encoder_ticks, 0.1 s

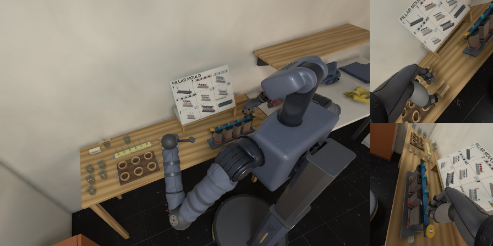R joints -4 56 -5 126 66 -66 -17, 400 -257 166, 1 0 -100, 67 75 1, 0, tips 14 42 125, 21 52 125, 3 51 123, -10 40 66, -21 39 59. L joints 4 42 3 130 54 -86 -1, 427 269 217, 0 0 -100, -87 50 0, 31, tips 16 -24 124, 24 -70 125, 7 -70 125, -10 -40 66, -22 -39 59. Torso joints 793. Base. Camera -176 536 1097, 60 -34 -72, -56 -83 -8
1998,2681,1989,3484,2800,1296,1857,0,14,42,125,21,52,125,3,51,123,-10,40,66,-21,39,59,2092,2529,2079,3525,2658,1068,2037,31,16,-24,124,24,-70,125,7,-70,125,-10,-40,66,-22,-39,59,793,0,0,2048

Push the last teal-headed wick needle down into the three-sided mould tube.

2005,2678,1980,3472,2803,1293,1852,0,16,43,124,21,51,124,3,55,126,-10,40,65,-22,39,59,2101,2528,2071,3520,2657,1064,2039,31,16,-24,124,24,-69,125,7,-70,125,-10,-40,65,-21,-39,59,792,0,0,2048
